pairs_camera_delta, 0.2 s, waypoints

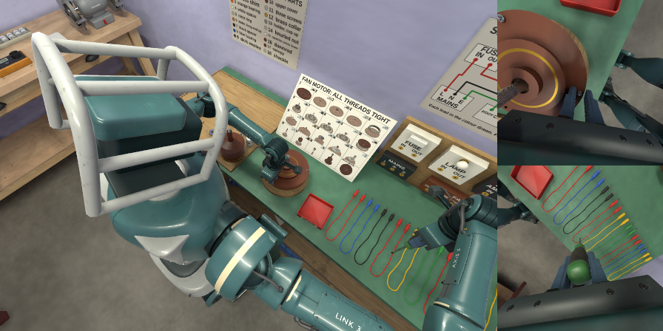R 459 201 629, 3 52 85, 94 -31 16, 29. L 97 56 942, 3 52 85, -61 68 -39, 17. Base. Camera 928, -3 -52 -85

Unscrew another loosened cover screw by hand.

R: position x=+0 y=+0 z=+0 grip=-28 | L: position x=+0 y=-1 z=+0 rotation rx=+0.7 ry=+14.3 rz=+23.9 | base forward=+0 left=+0 turn_left=+0.0
